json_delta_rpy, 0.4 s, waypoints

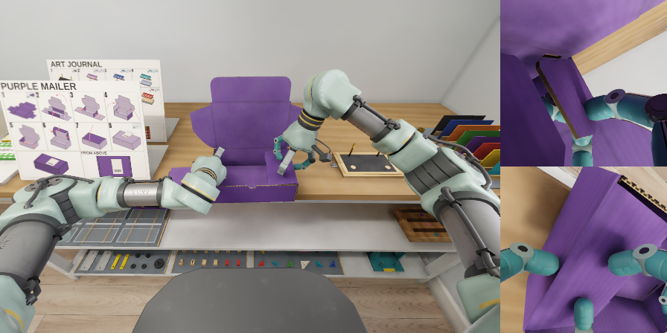R 544 -105 70, -1 27 -96, -2 96 27, 47, tips 0 -32 133, 27 16 132, -27 16 132. L 591 112 53, 91 1 -41, 0 100 1, 0, tips 0 9 133, 4 -5 132, -6 -5 132. Base. Head 0 43. Camera 108 -1 475, 73 0 -68, 0 -100 0

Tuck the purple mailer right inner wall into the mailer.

{"right": {"position": {"x": 0.7, "y": -0.3, "z": -16.3}, "rotation": {"roll": -16.0, "pitch": -0.2, "yaw": 0.0}, "grip": 0.35, "thumb": {"thumb_x": 0.0, "thumb_y": -0.7, "thumb_z": 0.4}, "index": {"index_x": 0.9, "index_y": 0.7, "index_z": 1.4}, "middle": {"middle_x": -1.8, "middle_y": 1.5, "middle_z": 1.6}}, "left": {"position": {"x": -0.3, "y": -0.1, "z": -5.1}, "rotation": {"roll": 0.2, "pitch": -1.0, "yaw": 0.1}, "grip": 0.03, "thumb": {"thumb_x": 0.0, "thumb_y": -14.6, "thumb_z": -11.2}, "index": {"index_x": -16.0, "index_y": 12.2, "index_z": -17.4}, "middle": {"middle_x": 16.9, "middle_y": 11.2, "middle_z": -15.9}}}
